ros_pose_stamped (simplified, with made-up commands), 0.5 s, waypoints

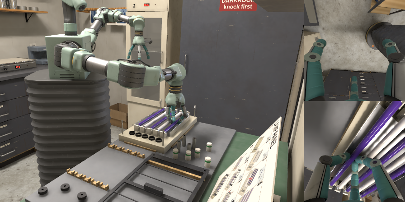R 537 -256 917, 3 -1 -100, -86 52 -3, 12, tips 0 -20 145, 4 9 145, -10 8 142. L 393 378 1141, 0 0 -100, 0 -100 0, 142, tips 0 82 147, 71 -41 147, -71 -41 147. Base. Camera 308 -1301 1359, 10 95 -30, 99 -10 2
right_pose: {position: {x: 0.5369, y: -0.2560, z: 0.9173}, orientation: {x: -0.492, y: 0.870, z: -0.011, w: 0.014}}
right_gripper: {position: 0.0117}
right_thumb: {thumb_x: 0.0000, thumb_y: -0.0198, thumb_z: 0.1451}
right_index: {index_x: 0.0037, index_y: 0.0088, index_z: 0.1453}
right_middle: {middle_x: -0.0097, middle_y: 0.0075, middle_z: 0.1423}
left_pose: {position: {x: 0.3931, y: 0.3776, z: 1.1409}, orientation: {x: 1.000, y: 0.000, z: -0.001, w: 0.001}}
left_gripper: {position: 0.1421}
left_thumb: {thumb_x: 0.0000, thumb_y: 0.0820, thumb_z: 0.1466}
left_index: {index_x: 0.0711, index_y: -0.0410, index_z: 0.1465}
left_middle: {middle_x: -0.0711, middle_y: -0.0410, middle_z: 0.1465}
base: {forward: 0.0000, left: 0.0000, turn_left: 0.000}

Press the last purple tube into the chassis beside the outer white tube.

right_pose: {position: {x: 0.5380, y: -0.3214, z: 0.9476}, orientation: {x: -0.533, y: 0.846, z: -0.006, w: 0.010}}
right_gripper: {position: 0.0144}
right_thumb: {thumb_x: 0.0000, thumb_y: -0.0209, thumb_z: 0.1460}
right_index: {index_x: 0.0075, index_y: 0.0100, index_z: 0.1452}
right_middle: {middle_x: -0.0108, middle_y: 0.0077, middle_z: 0.1421}
left_pose: {position: {x: 0.3934, y: 0.3775, z: 1.1408}, orientation: {x: 1.000, y: 0.000, z: -0.001, w: 0.000}}
